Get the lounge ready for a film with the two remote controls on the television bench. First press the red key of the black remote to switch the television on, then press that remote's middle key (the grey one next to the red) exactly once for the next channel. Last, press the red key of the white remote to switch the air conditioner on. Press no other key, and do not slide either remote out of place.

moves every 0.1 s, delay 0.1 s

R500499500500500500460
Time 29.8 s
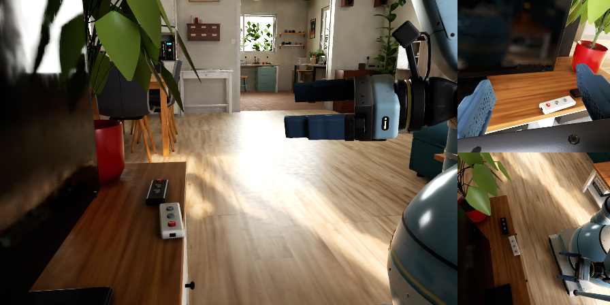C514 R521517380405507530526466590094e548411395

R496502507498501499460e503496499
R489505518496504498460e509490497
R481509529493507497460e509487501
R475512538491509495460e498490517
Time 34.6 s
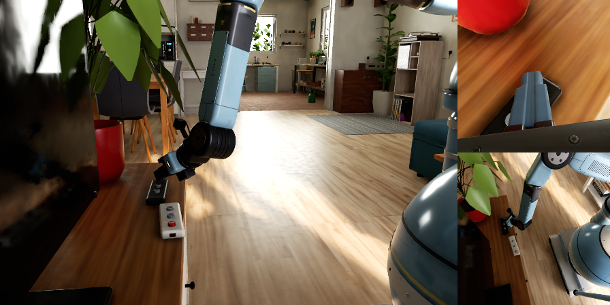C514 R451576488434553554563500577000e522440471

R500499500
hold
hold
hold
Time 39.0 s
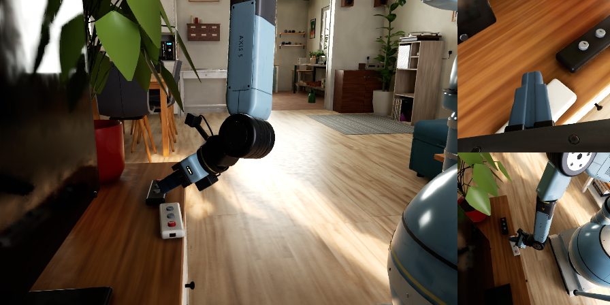C514 R464568436424555534541499591000e524429448

R512514459500493500500
R508515473499494500500
R504509487
R501502496500499500500
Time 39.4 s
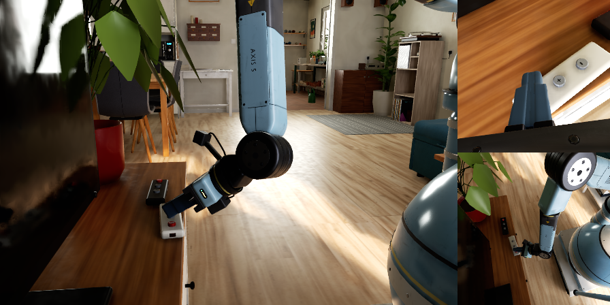C514 R469574420421555526531500595000e522435439

hold
R500499500
R501500500
R501504500
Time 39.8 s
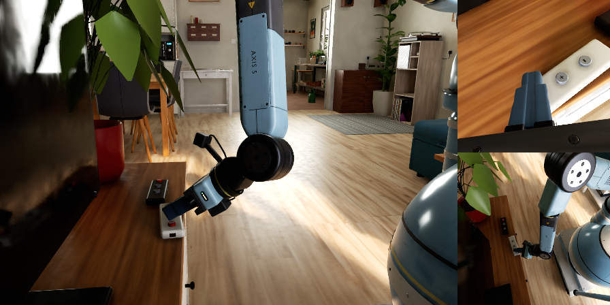C514 R469574420421555526531499595000e522436438

R500508499
R499507499
hold
R501494500
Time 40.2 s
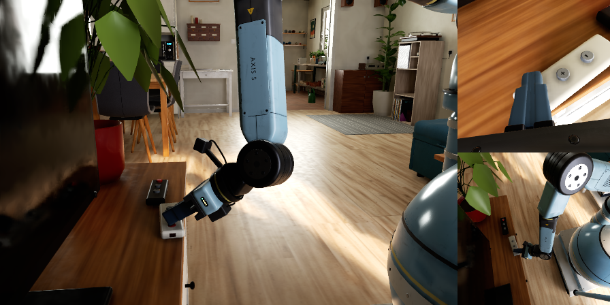C514 R469576420421555526531500595000e521438438

R501488500
R500489500
hold
hold
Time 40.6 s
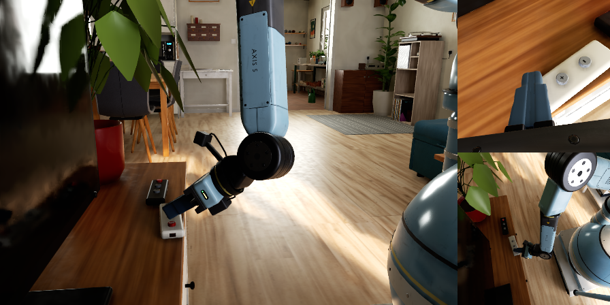C514 R469573420421555526531500595000e522435438

hold
R500489500500500500540
R501478500500500500540
R504469499500500500540
